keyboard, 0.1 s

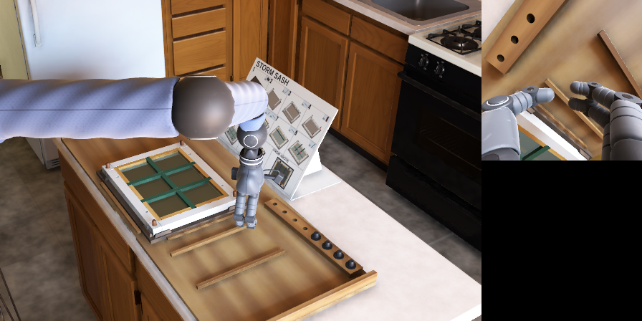R 33 1091 1400, -1 100 0, -22 0 -97, 24, tips 0 -24 159, 15 22 161, -15 22 160. Base. Camera 1150, 0 54 84, 100 -1 0

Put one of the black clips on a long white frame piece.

> d23 f1 s5 e3 x1
